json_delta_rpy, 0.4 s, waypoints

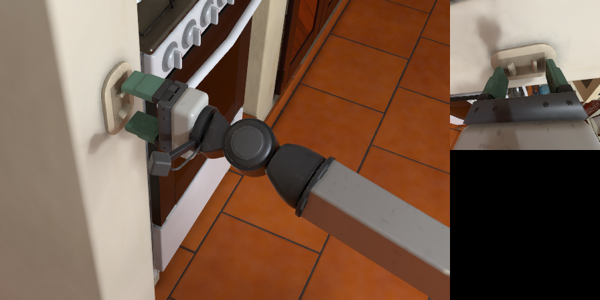R 1146 -151 1013, 100 0 0, 0 0 100, 70. Camera 763 423 1693, 25 -61 -75, -90 -43 5

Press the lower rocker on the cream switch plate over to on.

{"arm": {"position": {"x": 12.9, "y": -0.5, "z": 8.7}}}
